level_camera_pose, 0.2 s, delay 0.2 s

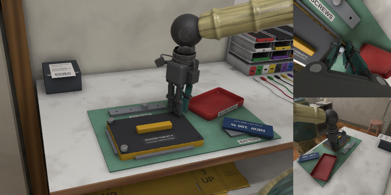R 115 465 820, -1 100 1, 71 0 70, 16. Camera 513, 2 47 88, 100 -5 0
R529616455499600501571500570016

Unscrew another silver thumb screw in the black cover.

R530616454500600500493500600007
